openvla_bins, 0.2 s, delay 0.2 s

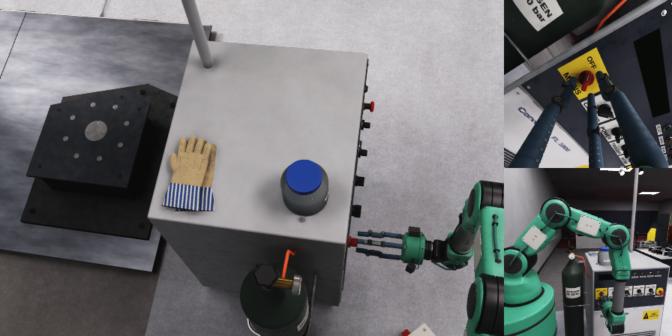R 360 244 1949, -98 -11 17, -15 -16 -98, 46. Camera 2698, -11 -41 -91

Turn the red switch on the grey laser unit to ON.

126 128 128 128 127 128 92
